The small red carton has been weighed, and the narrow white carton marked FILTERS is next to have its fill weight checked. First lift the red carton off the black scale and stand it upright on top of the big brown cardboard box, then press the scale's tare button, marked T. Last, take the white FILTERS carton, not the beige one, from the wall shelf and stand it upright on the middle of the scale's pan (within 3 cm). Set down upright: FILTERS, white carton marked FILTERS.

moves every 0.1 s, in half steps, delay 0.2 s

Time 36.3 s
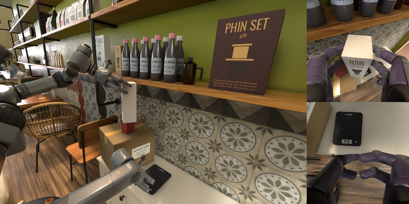C516 R490657396530586541581500441000t500500676i522514630m478513630r478487630e398601291 L460538444579550534540500408066t522544676i522458675m478456675r478542676e336535495

L544594471501506498500
L547594478498508499500
L548596486498508499500
L548598493500508500500
L547596500500508500500e513548490
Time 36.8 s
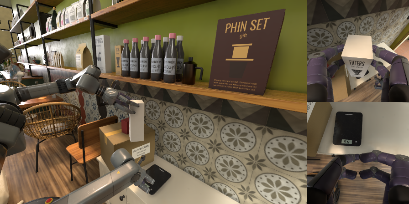C516 R490657396530586541581500441000t500500676i522514630m478513630r478487630e398601291 L472564435581550530535500406066t522544676i522458675m478456675r478542676e343545490

L550594507500508500500e514552488
L550594517500506500500
L548596523500506497500
L548594526500508497500
L548592529500508500500
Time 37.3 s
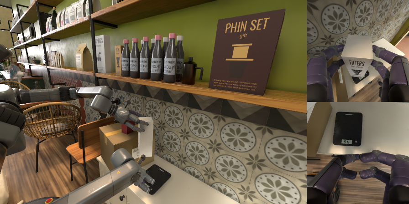C516 R490657396530586541581500441000t500500676i522514630m478513630r478487630e397601291 L486591436583550525529500404066t522544676i522458675m478456675r478542676e347558486

L550592530500508500500
L548592529498508499500
L539588524500506497500
L528584519501504498500
L516578512
